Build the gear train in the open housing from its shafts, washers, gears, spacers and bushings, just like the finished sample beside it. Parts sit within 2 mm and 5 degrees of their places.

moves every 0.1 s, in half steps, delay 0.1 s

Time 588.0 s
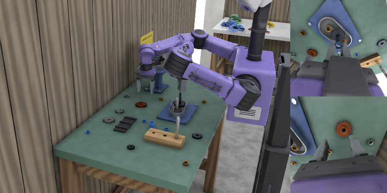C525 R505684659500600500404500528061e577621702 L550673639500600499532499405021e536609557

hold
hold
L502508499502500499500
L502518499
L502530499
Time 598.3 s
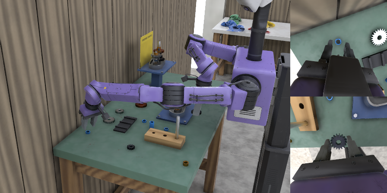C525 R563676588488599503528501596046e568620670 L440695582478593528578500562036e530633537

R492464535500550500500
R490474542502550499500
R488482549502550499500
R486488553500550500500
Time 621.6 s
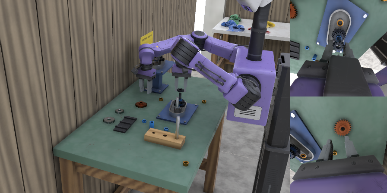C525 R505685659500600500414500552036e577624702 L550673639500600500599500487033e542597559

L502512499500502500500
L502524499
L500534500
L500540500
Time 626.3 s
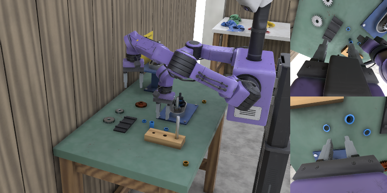C525 R527695604496599489407500536036e568633685 L491657611500600500600500505061e538604542

R520500445516528492500
R517500458513522494500
R513500474509512495500
R507500487
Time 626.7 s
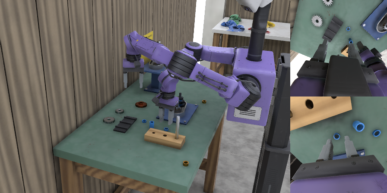C525 R530695594499600499414500550036e566631672 L491657611500600500600500505061e538604542

hold
hold
hold
R498508501
R498518501
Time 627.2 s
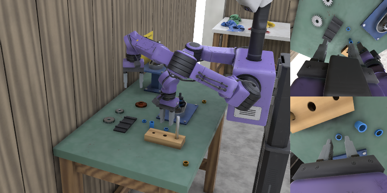C525 R531695593500600500414500552036e566631669 L491657611500600500600500505061e538604542

R498532501
R500540500
R501540502
R500534500
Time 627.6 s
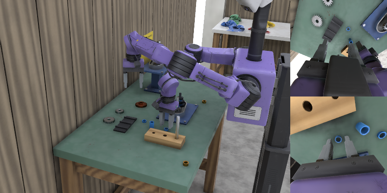C525 R530700594500600500414500552036e566633669 L491657611500600500600500505061e538604542

R500522500
hold
hold
hold
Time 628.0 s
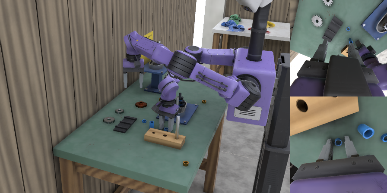C525 R530704594500600500414500552036e566635668 L491657611500600500600500505061e538604542

R501500502500500500482
hold
hold
hold
R500500500500500500496
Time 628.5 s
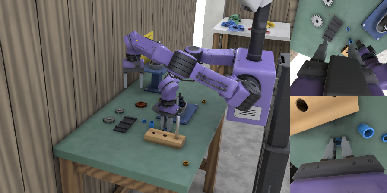C525 R530704594500600500414500552021e566635669 L491657611500600500600500505061e538604542

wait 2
R502484499 L492514509503500500500
R501466502 L482530520506500501500
R507434518 L472552533511500501500
R513412538502500499500 L464568542516500500500
R524394561 L458580550520500502500
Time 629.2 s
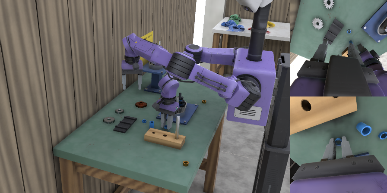C525 R531700594500600500414500552021e566633670 L488661613500600503600500505061e537606543

R535390578503500497500 L455588555521500501500e476564527
R540394591503500497500 L453594559520500502500e476572537
R546406601 L452596562520500502500
R547426609e545462606 L455596562517500502500
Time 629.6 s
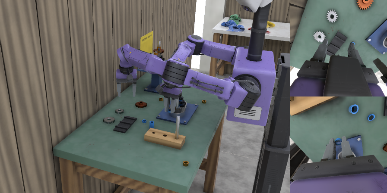C525 R535682605500600501414500552021e569622682 L481675622500599513600499505061e533616548

R550450612e549480607 L460590561515500503500
R544480598499500498500e547496596 L467580555513498503500
R535504578e539506577 L474566547
R523514551 L483542529
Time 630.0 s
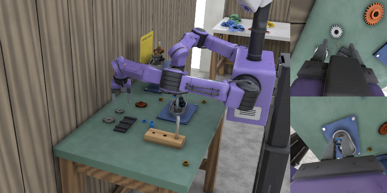C525 R543672622500600501414500552021e576618699 L474689632500598522600499504061e531627558

R514514530500500500500 L491520515503500500500
hold
L500500500
hold
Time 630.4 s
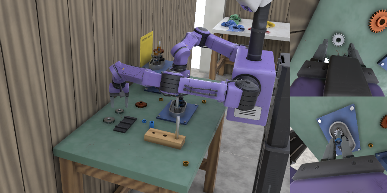C525 R546674629500600500414500552021e580619706 L472695635499597524600499505061e531631563

hold
hold
R500508500 L500508503
R500518500 L498516504
R500528500 L498530507
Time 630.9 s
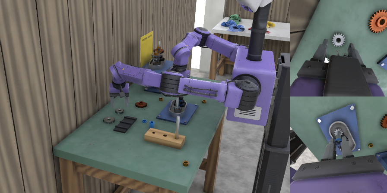C525 R546675629500600500414500552021e580619706 L472695635499597524600500505061e531631563

R500534500 L499538508
R499544498 L500540510
R500552500 L499534508
R500556500 L499522506
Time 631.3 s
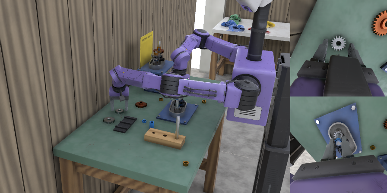C525 R546681629500600500414500552021e579622706 L472701637499597524600499505061e531634565

R500552500
R500540500 L500502500
R502530499
R502516499
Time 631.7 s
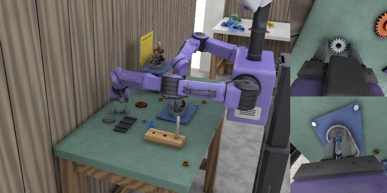C525 R546689629500600500414500552021e579626706 L472703637499597524600500505061e532636567

hold
hold
hold
R500502500500500500510 L500500500501500502482
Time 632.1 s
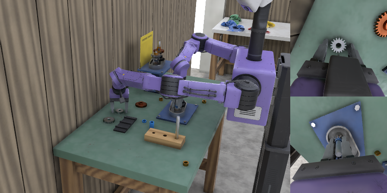C525 R546690629500600500414500552021e578627706 L472703637499597524600500505061e532636566

hold
hold
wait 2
L501500502500502500495
hold
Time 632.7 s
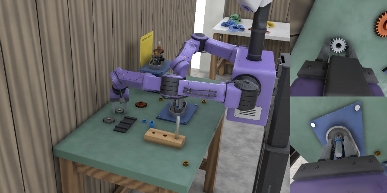C525 R546691629500600500414500552031e578627706 L472703637499597524600500505046e531636566

hold
L500500500
hold
R500496500 L500498500
R500484500 L499484496
R500466500 L502468490
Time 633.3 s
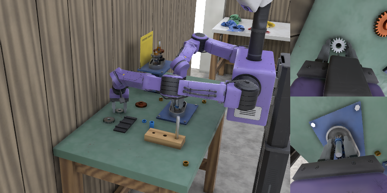C525 R546691629500600500414500552031e578627706 L472703637499597524600500504046e532636566

R500442500 L516442479503500500500
R500422500 L539428468508502501500e490450408
R501414502500504500500 L566424451517506499500
R498418504500510500505 L593432440524508498500
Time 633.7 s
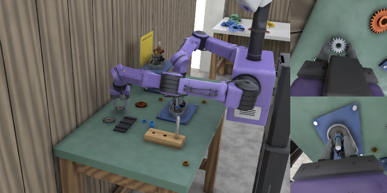C525 R545683630500600500414500552031e579623706 L474696635498597526600501504046e531630559

R484438515500516500500 L612446435530510499500
R468458531500520500500 L626458439532510498500e533486331
R447484549500522500500 L635464447530512499500e543500347
R428508564500524500500 L639464459526512497500e546504373
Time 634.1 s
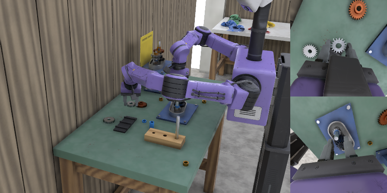C525 R543672631500600500418500558031e581617707 L490687625499592540600501500046e533624532

R414528575500526500500 L639456477516512497500e541492410
R406542581500526500500 L637448497505510496500
R406552581500524500500 L632442516492510499500
R411556578500522500500 L630444531480508501500
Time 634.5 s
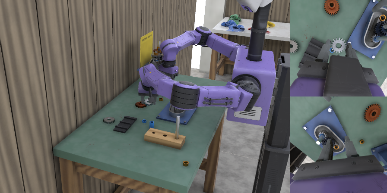C525 R531674642500600500427500569036e582619709 L512680620502587550600501494046e539623515

R423552567501520502500 L631456538471508503500e496426562
R438544553501516502500 L631472541467508504500
R462528533 L613492534468506502500
R481514515 L585508526473504501500
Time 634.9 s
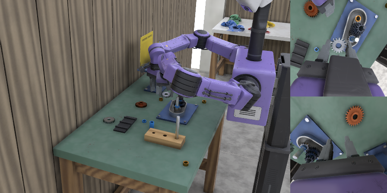C525 R517683654501600500436501577036e581624709 L533672626503593538599501489046e540611522

L554514516480502501500
L533512509487502500500
L517506505
hold
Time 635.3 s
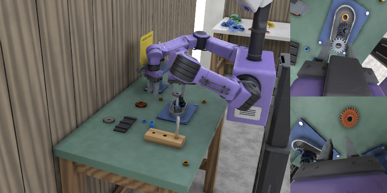C525 R515685656500600500437500578036e580625708 L545674629503597525599500487046e539604533

R500500500
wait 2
L499506498
L499512498501498502500
L500520497
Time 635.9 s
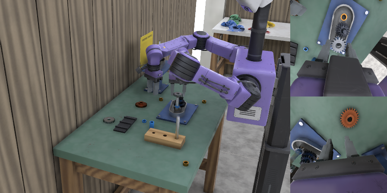C525 R515685656500600500437500578036e580625708 L546674630503597524599500487046e539603534

L502522499
L502532499e490518503
L499538498
L499542498
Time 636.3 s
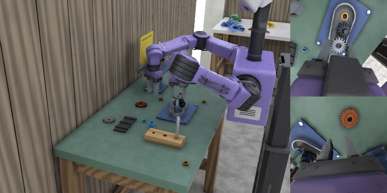C525 R515685656500600500437500578036e580625708 L546678629502597524599501488046e539605534

L497540497
L500534497
L500526497
L501520502
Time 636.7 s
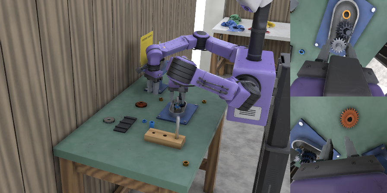C525 R515685656500600500437500578036e580625708 L545685629502597525599501488046e537608535

L501516502
L501512502
hold
hold
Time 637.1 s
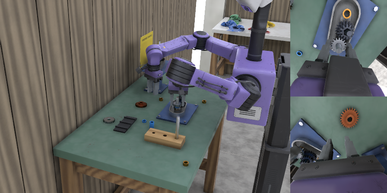C525 R515685656500600500437500578036e580625708 L546688629502597525599501488046e536609536

hold
hold
L500500500500500500510
hold
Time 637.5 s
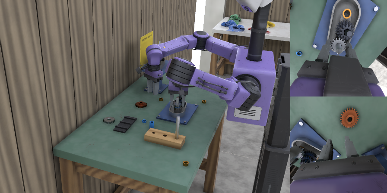C525 R515685656500600500437500578036e580625708 L546688629502597525599501488046e536609536

hold
hold
R498502494 L500484500
R494502487 L501468502
R490506475 L501448502e508484491
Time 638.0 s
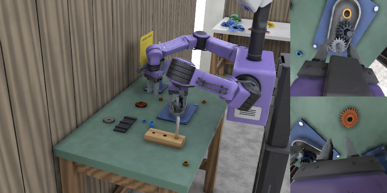C525 R515685656500600500437500578036e580625708 L546688629502597524599501488056e536609536

R488506466 L500442497
R484510459 L489442480497500500500
R482512453 L477450459494502499517
R481514445 L460462435493502501500
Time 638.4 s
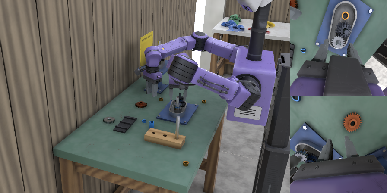C525 R513686651500600500437500578036e578625704 L545679629502597524599501488056e538606534

R482514440e473518455 L447474416493502501500e521512424
R483516434 L431486399490502500500e523522417
R483516431 L420496389487502500500e523530417
R483516429 L411506384486502501500e525532423
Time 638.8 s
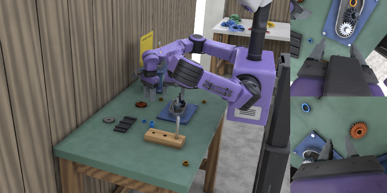C525 R510688642500600500437500578036e573628697 L538674617502598521599501487073e542606523

R485518427 L410514383486502501500e524532431
R485518427 L408520384484502503500e523532440
R485518427 L408524384484502503500e521532450
R487516430 L407530385484502503500e519534456
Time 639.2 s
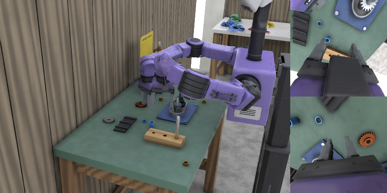C525 R507691630500600500437500578036e569630687 L523675598502599514599500485073e546612510

R488516435 L408534387484502503500
R490514441 L413534393487502503500
R491512448 L421534402487502503500
R493510457 L432530416490502503500
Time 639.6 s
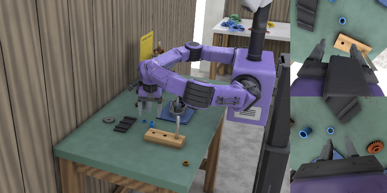C525 R505694619500600500437500578036e567632676 L509680580501600506599500484073e549617504

R495508465 L446526433491500502500
L465516457494500502500
R500502490
hold
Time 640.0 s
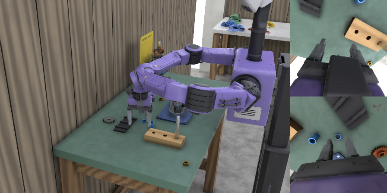C525 R504695613500600500437500578036e566634669 L499684567500600501599500484073e550619501

hold
hold
hold
R500510500
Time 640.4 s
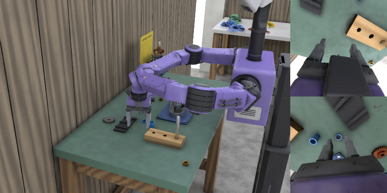C525 R504695612500600500437500578036e566634669 L498684567500600500599500483073e550620501

R500520500
R500532500
R500538500
R500540500
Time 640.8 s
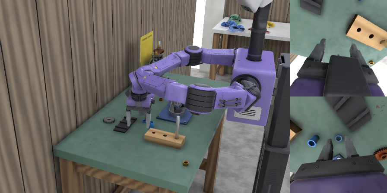C525 R504699612500600500437500578036e566635669 L498684567500600500599500483073e550620501

R500536500
R500524500 L500500500
hold
hold
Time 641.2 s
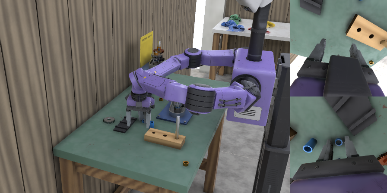C525 R504704612500600500437500578036e566638668 L498684567500600500599500483073e550620501

hold
hold
R501500502500502500482
hold
hold
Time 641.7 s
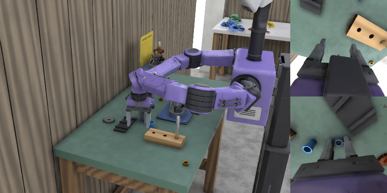C525 R504704612500600500438500578020e566639668 L498684567500600500599500483073e550620501

hold
hold
R500500500500500500496
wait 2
R500484500 L489502509503500500500
R503466500 L477506519506500498500
R515442506 L461510534510500497500e473506530
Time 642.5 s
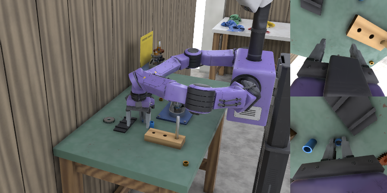C525 R504703612500600500438500578021e566639669 L497685567500600501599501483073e550620501

R531428513 L448514547513500497500e464508542
R552414522 L436516565512500498500e454508561
R571408530 L428518582510500500500e446508580
R587406537 L420520598508500501500
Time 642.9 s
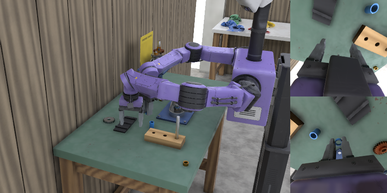C525 R509692614499600500438500578021e566632674 L489687575502600507599499483073e544620508

R601410542500500497500 L417522607
R609420545 L415524611506500501500
R615432546 L416524612
R612452546 L421524608
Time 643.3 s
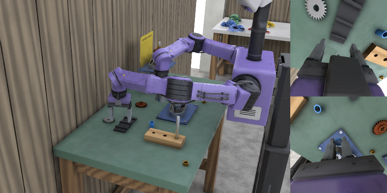C525 R525677621499600500438500578021e571623689 L475691592503599510599499483073e535622526

R605472544 L427522601
R586494536 L437518585503498503500
R564510528 L450514569
R542514517 L468508544
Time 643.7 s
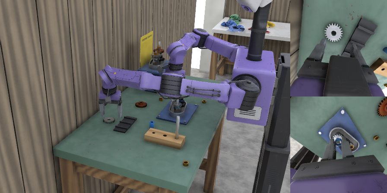C525 R541673628500600500438500578021e578620702 L463694608503599511599499484073e530628551

R525514508500500500500
R513506503
hold
L500500500
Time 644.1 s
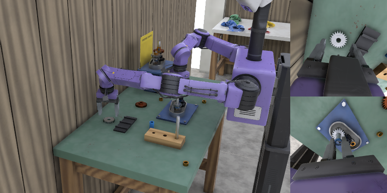C525 R546675629500600500438500578021e580621706 L461695611502599512599500484073e531632561

hold
hold
R498508501 L498508501
R500518500 L500518503500502500500
R500530500 L501532504
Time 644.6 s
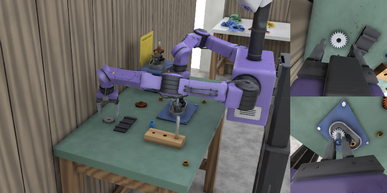C525 R546675629500600500438500578021e580621706 L460695612502599512599500484073e531632561

R500538500 L501540504
R498542501 L501540504
R500544500 L501536504
R500540500
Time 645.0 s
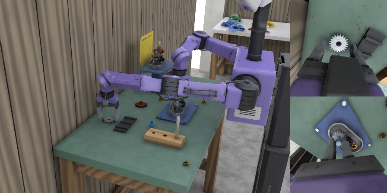C525 R545681629500600500438500578021e579624706 L461702612502599512599500483073e531635563

R503530500 L501512502
R500518500500500500500 L500502500
hold
hold
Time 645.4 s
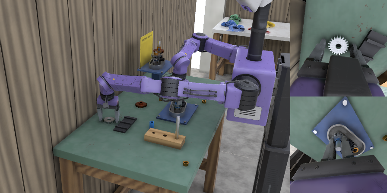C525 R546686629500600500438500578021e579627707 L461704613502599512599500483073e531637563

hold
R500500500500500500510 L500500500500500500482
hold
hold
hold
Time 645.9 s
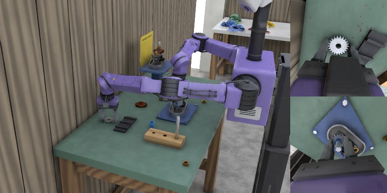C525 R545686629500600500438500578031e579627706 L461704613502599512599500483059e531637563

hold
L500500500500500500495
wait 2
R501484502 L499484498
R501468502 L502468496
R500450500 L516440495504500499500e492464449
R502442499 L539422494507500499500
